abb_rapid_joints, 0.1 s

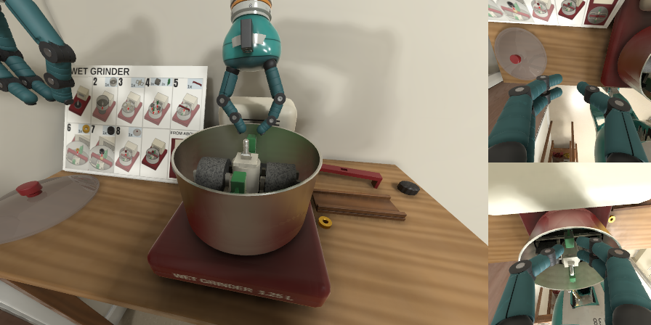R joints 97 32 -73 74 -78 96 -14, 472 -28 181, -25 0 -97, -21 -97 6, 19, tips 0 -17 145, 12 18 147, -12 19 146. L joints 89 75 -63 112 -82 93 -44, 438 243 244, 1 0 -100, -21 -98 0, 22, tips 0 20 146, 12 -19 147, -12 -19 146. Torso joints 466. Base. Head -2 32. Camera 197 -4 276, 85 -4 -53, -4 -100 0
T_ROB_R: MoveAbsJ [97.3,32.4,-72.8,74.5,-77.9,96.3,-14.4], vmax, fine, tool0;
T_ROB_R: g_MoveTo 18.8;
T_ROB_R: Set_thumb [0.0,-17.4,144.6];
T_ROB_R: Set_index [11.5,18.2,146.7];
T_ROB_R: Set_middle [-11.5,18.8,146.0];
T_ROB_L: MoveAbsJ [89.4,74.7,-63.4,112.0,-81.9,92.9,-43.9], vmax, fine, tool0;
T_ROB_L: g_MoveTo 21.8;
T_ROB_L: Set_thumb [0.0,20.0,145.9];
T_ROB_L: Set_index [11.5,-18.9,146.6];
T_ROB_L: Set_middle [-11.5,-18.8,146.5];
Set_torso [465.8];
Set_base [0.0,0.0,0.0];
Set_head [-2.4,32.0];

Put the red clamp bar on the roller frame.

T_ROB_R: MoveAbsJ [100.9,33.9,-71.0,74.1,-75.0,100.1,-12.2], vmax, fine, tool0;
T_ROB_R: g_MoveTo 27.1;
T_ROB_R: Set_thumb [0.0,-22.7,144.8];
T_ROB_R: Set_index [11.5,22.0,147.1];
T_ROB_R: Set_middle [-11.5,22.6,146.5];
T_ROB_L: g_MoveTo 21.7;
T_ROB_L: Set_thumb [0.0,20.8,145.5];
T_ROB_L: Set_index [11.5,-18.7,146.9];
T_ROB_L: Set_middle [-11.5,-18.6,146.8];
Set_base [-0.1,0.1,0.0];
